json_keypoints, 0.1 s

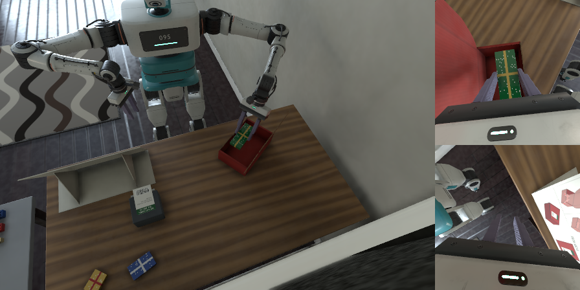R 309 -212 153, 0 7 -100, 82 -57 -4, 36. L 532 272 128, 30 -36 -88, -76 -65 0, 58. Base. Camera 1098 -35 1042, -50 16 -85, 25 97 3
{"right": {"points": [308.8, -220.5, 272.4, 286.0, -195.8, 153.8, 332.1, -227.5, 151.6]}, "left": {"points": [495.2, 315.1, 234.2, 502.2, 247.0, 128.2, 561.4, 297.5, 128.2]}, "base": [0.0, 0.0, 0.000]}

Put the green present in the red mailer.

{"right": {"points": [308.8, -220.7, 272.5, 286.0, -195.9, 153.9, 332.1, -227.7, 151.7]}, "left": {"points": [497.8, 323.1, 233.0, 504.6, 256.3, 126.5, 563.3, 304.5, 127.1]}, "base": [0.2, 0.1, 0.000]}
